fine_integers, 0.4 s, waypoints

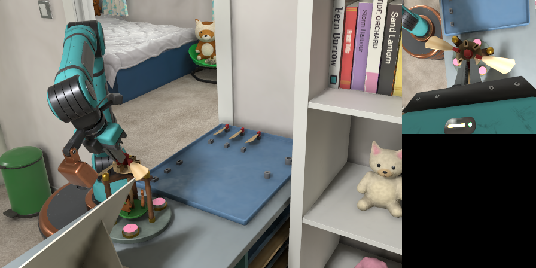R 557 -444 997, -2 50 -87, 100 6 1, 7. Camera 1266 -1148 1494, -49 76 -42, 85 52 -6
55723,-44433,99716,-18671,-19781,-5082,673

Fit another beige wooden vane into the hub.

55636,-44498,99591,-18671,-19780,-5082,0
